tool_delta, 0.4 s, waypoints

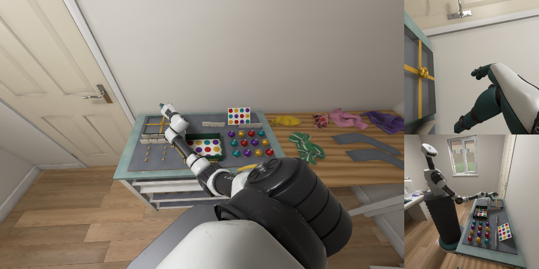R -195 555 665, 4 61 79, -81 -44 38, 96, tips 15 -12 123, 23 106 124, 6 106 125, -10 40 66, -22 39 59. Base. Head -42 49. Camera 717, 0 75 66, 100 0 0

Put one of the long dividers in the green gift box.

R535504494530527535500t500500500i499500500m500500500r500501500l500500501 B500500500
